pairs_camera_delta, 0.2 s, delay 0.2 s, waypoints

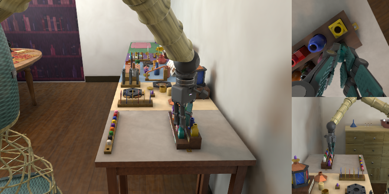R 137 91 808, 0 92 38, -75 25 -61, 12. Camera 494, 0 -92 -39

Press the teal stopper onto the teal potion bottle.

position x=+0 y=+2 z=+0 rotation rx=+0.2 ry=+0.3 rz=+0.3 grip=+16
